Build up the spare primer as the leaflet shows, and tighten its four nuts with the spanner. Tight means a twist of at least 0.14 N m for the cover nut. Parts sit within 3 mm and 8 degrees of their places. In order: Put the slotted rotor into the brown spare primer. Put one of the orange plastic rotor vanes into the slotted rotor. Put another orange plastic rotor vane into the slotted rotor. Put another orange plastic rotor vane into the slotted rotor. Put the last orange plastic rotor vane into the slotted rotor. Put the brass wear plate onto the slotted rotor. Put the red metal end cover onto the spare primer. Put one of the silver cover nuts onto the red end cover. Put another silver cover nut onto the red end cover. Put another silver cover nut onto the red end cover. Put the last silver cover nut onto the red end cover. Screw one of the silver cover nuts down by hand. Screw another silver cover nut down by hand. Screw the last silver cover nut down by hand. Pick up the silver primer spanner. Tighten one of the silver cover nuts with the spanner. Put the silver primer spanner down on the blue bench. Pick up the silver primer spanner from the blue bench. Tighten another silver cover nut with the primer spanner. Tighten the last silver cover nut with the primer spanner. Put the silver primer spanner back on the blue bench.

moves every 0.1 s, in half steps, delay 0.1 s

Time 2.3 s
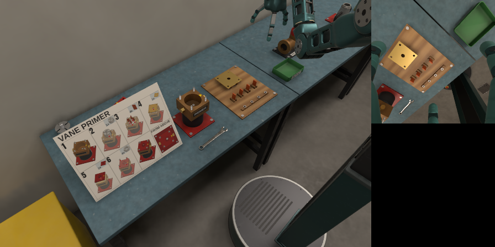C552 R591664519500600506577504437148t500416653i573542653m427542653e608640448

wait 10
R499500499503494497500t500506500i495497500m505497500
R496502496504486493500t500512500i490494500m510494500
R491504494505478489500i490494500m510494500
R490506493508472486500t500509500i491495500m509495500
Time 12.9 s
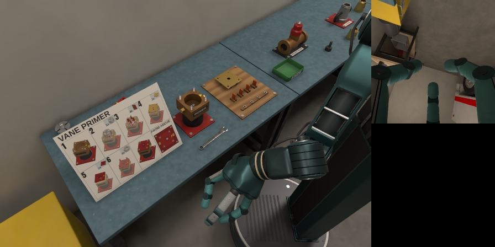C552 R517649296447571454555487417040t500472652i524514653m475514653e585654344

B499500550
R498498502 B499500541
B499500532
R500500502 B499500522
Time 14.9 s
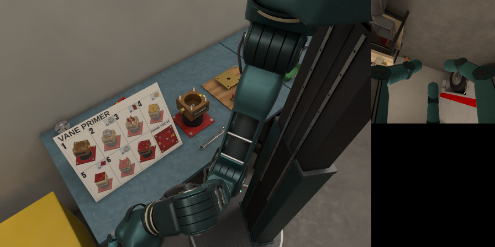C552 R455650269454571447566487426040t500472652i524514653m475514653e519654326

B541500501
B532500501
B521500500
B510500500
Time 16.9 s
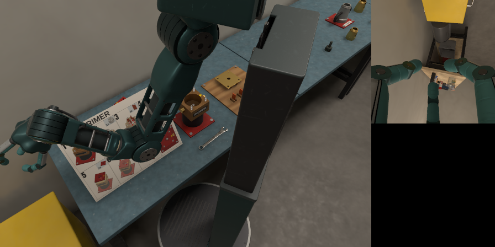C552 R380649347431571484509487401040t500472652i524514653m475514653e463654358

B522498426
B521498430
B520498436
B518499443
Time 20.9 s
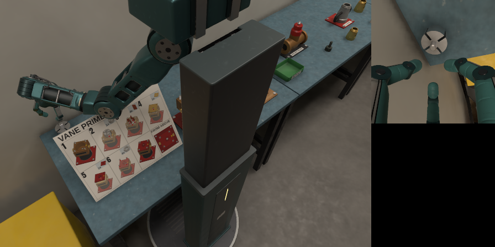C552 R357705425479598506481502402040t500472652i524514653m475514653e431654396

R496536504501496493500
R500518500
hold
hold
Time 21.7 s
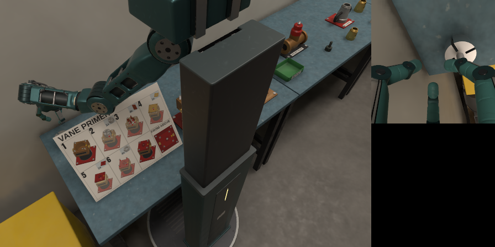C552 R357710425482598506483503401040t500472652i524514653m475514653e430652397

R505504483499488492500t500505500i495497500m505497500
R505504473498480487500t500505500
R506506466498472485500t500501499i498499499m502499499
R508512461496468483500t500506498i493496497m507496497
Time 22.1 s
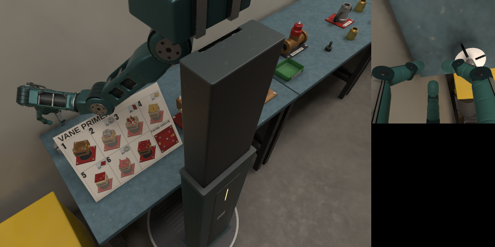C552 R358711420490599503498503400031t500476652i520512653m480512653e429652395

R508520461496470483500t500502500i499499500m501499500
R505534470498478487500t500504499i495497498m505497498
R504548480499486492500t500506498i491495496m509495496
R502548491498492496500t500499501i502501501m498501501
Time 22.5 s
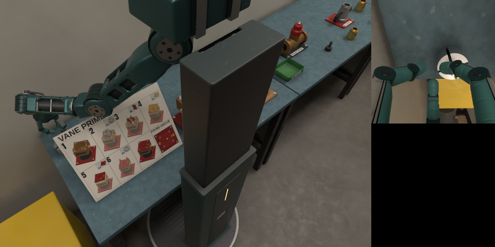C552 R360719413500600500515500401020t500480651i515509650m485509650e427650393

R500538497
R500522500
hold
hold
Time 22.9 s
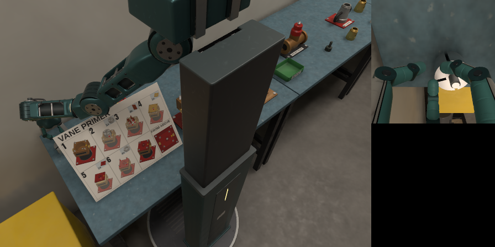C552 R360724413500600500516500401027t500478653i519511652m481511652e426649393

hold
R504498490500506500500t500497500i502501500m498501500
R507498480500512500500t500495500i504503500m496503500
R510500471500516500500t500495500
R509500465500516500500
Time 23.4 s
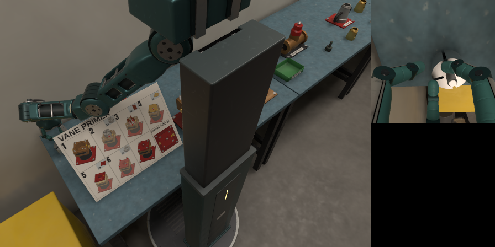C552 R361724410500600500511500401033t500475653i521512652m478512652e426649391

R508500467500514500500
R507500474500510500500
R505500486
hold
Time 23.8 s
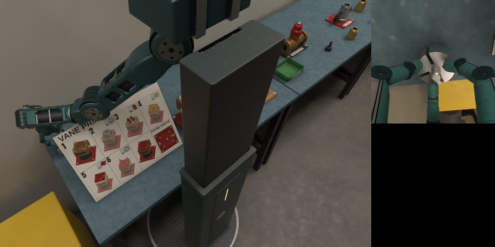C552 R362724404500600500502500400038t500473653i523513652m477514652e427649388

hold
hold
R499500499500494500500t500505500i496498500m504497500
R499502499500488500500
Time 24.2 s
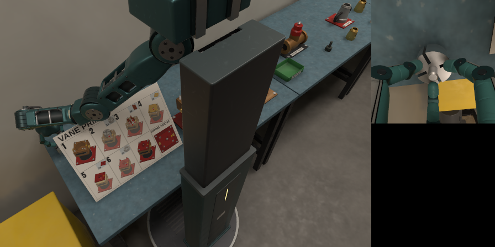C552 R362724404500600500503500400037t500473653i523513652m477513653e427650388

Rt500505500i496498500
Rt500505500i496497500m505497500
Rt500505500i496498500
Rt500505500i496497500m505497500
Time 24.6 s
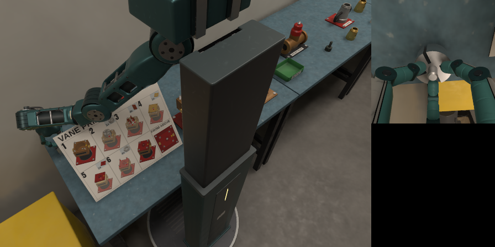C552 R362724404500600500507500400024t500480653i518510653m482510653e427650388

Rt500505500i496497500m505497500
Rt500505500i496497500m505497500
Rt500505500i495497500m505497500
Rt500501500i495497500m505497500
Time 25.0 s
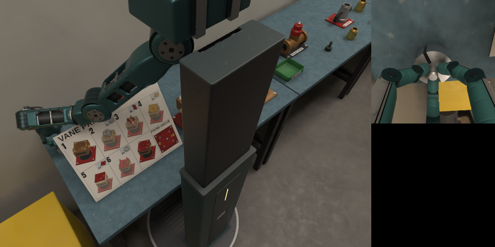C552 R362724404500600500507500400014t500485653i514508653m487507653e427650388

Rt500502499i498499499m502499499
Rt500511494i488493492m513493492
R500498500t500520489i478487484m523487483
R500492500t500525485i472484478m529483477
R500482500t500523486i473484479m528484478
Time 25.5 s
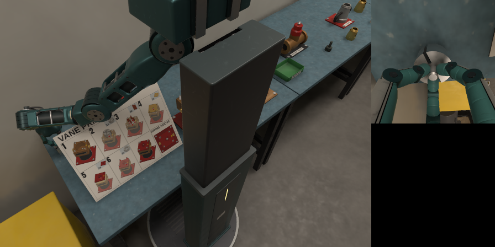C552 R362724404500600500507500400010t500487652i512507652m489506652e428651388

R500472500500498500500
R500460500
R500444500
R496420499500498500500
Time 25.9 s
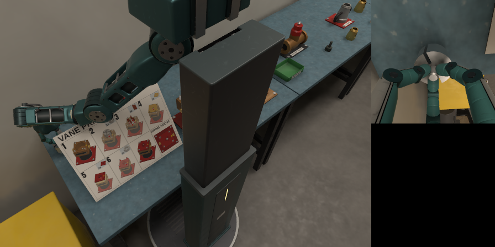C552 R362717404500600500508500400010t500487652i512507652m489506652e429652388

R489402498500496500500
R477398493500494500500
R467406489500494500500
R462434488501496499500
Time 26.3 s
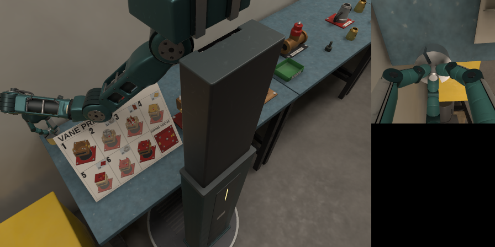C552 R358697402500600500511500401010t500487652i512507652m489506652e425648387

R468464491501498499500
R483484495
hold
hold
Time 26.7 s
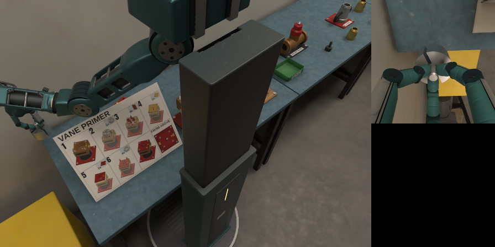C552 R353691401501600500512500401010t500487652i512507652m489506652e420642386

hold
R500498500
R499494499
R500480500e500484500
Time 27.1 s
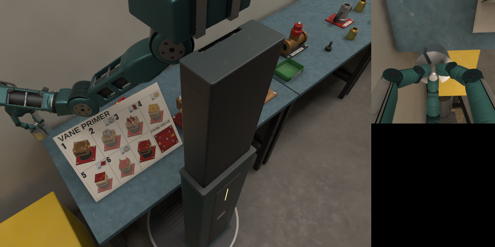C552 R353691401500600500512500401010t500487652i512507652m489506652e420642386

R500462500e500468500
R501450501e499458501
R503450500e500458500
R503454500e500458500
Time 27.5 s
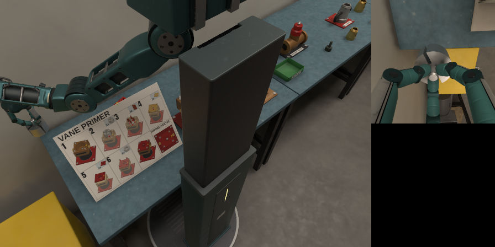C552 R353681401500600500512500401010t500487652i512507652m489506652e420634386

R500456500e500458500
R500460500e500460500
R500466500e501462501
R503478500e503470500
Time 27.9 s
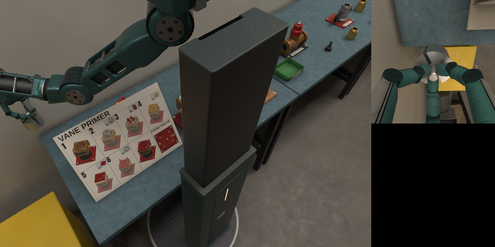C552 R353674401500600500512500401010t500487652i512507652m489506652e420625386

hold
hold
hold
hold
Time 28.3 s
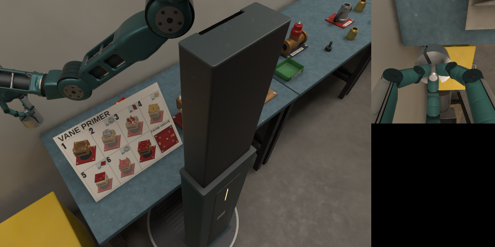C552 R353672401500600500512500401010t500487652i512507652m489506652e420624386

hold
B499500502
B498500508
B496500517
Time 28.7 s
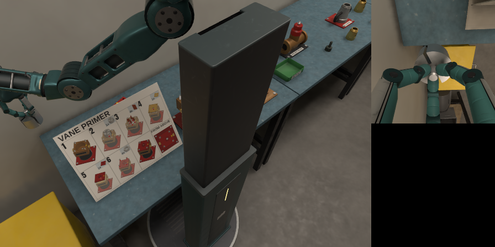C552 R353672400500600500513500401010t500487652i512507652m489506652e421624385

B493500526
R501496496 B490500533
B489500541
R501496496 B487499548
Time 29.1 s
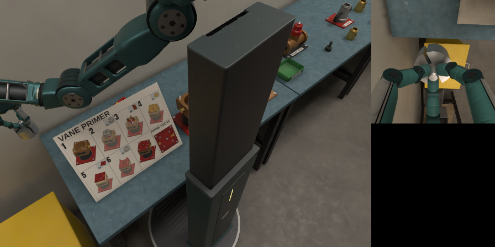C552 R354672382500600500522500403010t500487652i512507652m489506652e423624375

B485499555
B483499560
R503496498500498500500 B482499565
R503496498 B480499570
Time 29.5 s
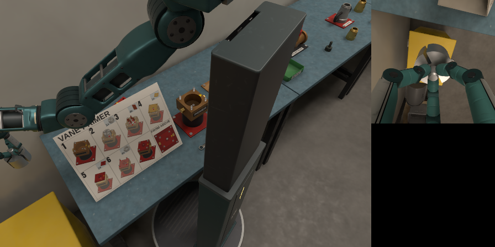C552 R361672346500600500543500410010t500487652i512507652m489506652e429623355

B479499574
B478498578
B478498581
B477498582
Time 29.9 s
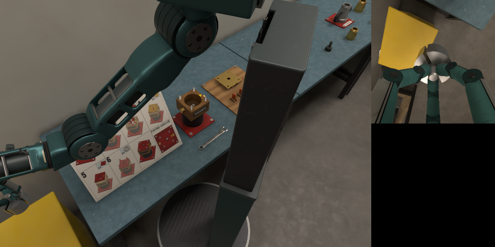C552 R376672311500600500561500420010t500487652i512507652m489506652e442623332

B477498582
R502496501 B477498582
B477498582
B477498580
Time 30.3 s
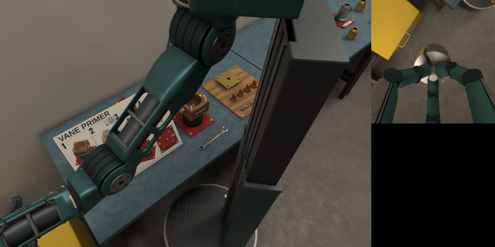C552 R408672271500600501580500440010t500487652i512507652m489506652e462623312

B478498578
B480498574
B481498570
B482498565
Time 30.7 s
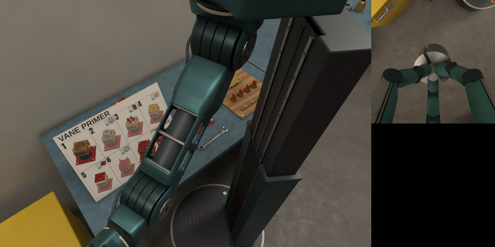C552 R436672249500600501590500457010t500487652i512507652m489506652e484624298

B483498560
B485499553
B487499547
R497496503 B489499541
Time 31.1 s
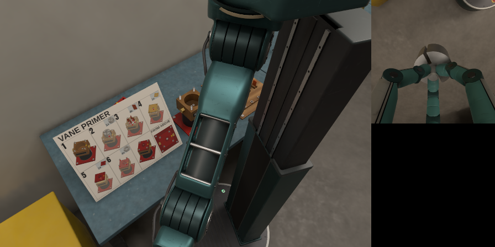C552 R462672235500600501596500473009t500487652i512507652m489506652e502624292

B491499534
B493499526
R497498501 B495499518
R495498502498502499500 B497499510
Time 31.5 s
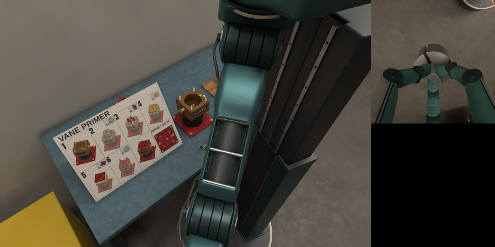C552 R476672230500600501598500481009t500487652i512507652m489506652e511624290

B496499503
B489499501
B477499500
B464499497
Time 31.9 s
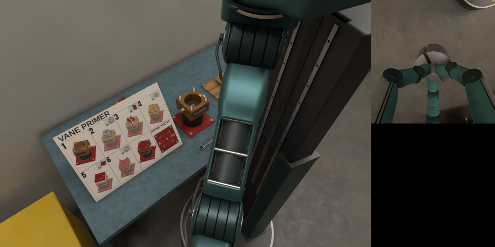C552 R483673231501600500598499482009t500487652i512507652m489506652e517624291

Rt500522487i473485480m528483477 B453500493
B445500493
B439500494
B436501495
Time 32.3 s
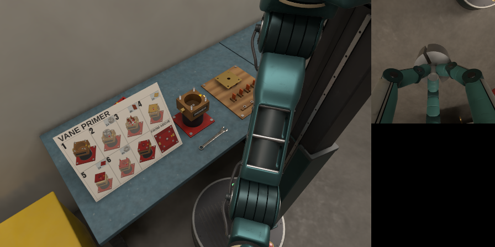C552 R503672240500600500598500482009t500487652i512507652m489506652e537624300

R500498500 B436501494
B439501496
B444501497
B451501497
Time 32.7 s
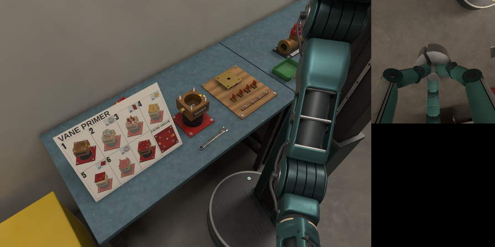C552 R527672251500600500598500481009t500487652i512507652m489506652e561624311

B460501498
B472501499
B485501500
B495501498
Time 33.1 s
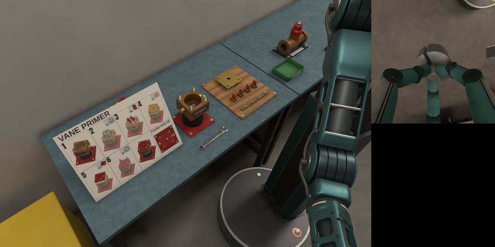C552 R539672257500600500598500480009t500487652i512507652m489506652e573624317

B498501490
B495501477
R498496504 B491501463
B488501451
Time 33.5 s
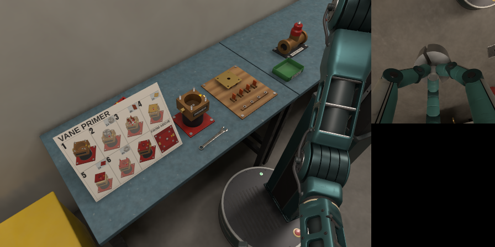C552 R530673262500600500596500474009t500487652i512507652m489506652e570624320

B487502441
R501496504 B485502433
B484502429
R496500499 B483502427
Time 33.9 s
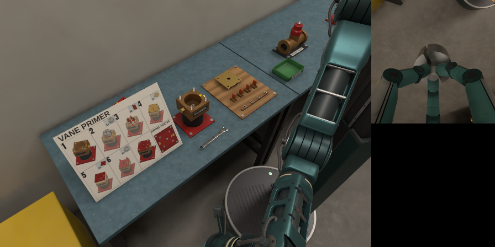C552 R513672283500600500589500455009t500487652i512507652m489506652e563624331

B484502427
B484502430
B486502436
B487502444
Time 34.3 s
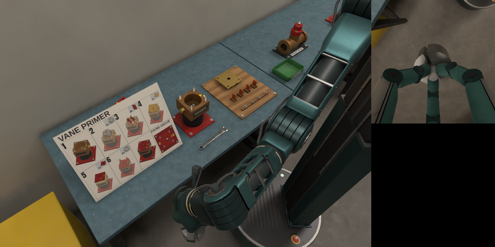C552 R499672309500600500578500437009t500487652i512507652m489506652e558624345

B490501455
B493501467
R499498496 B496501479
hold
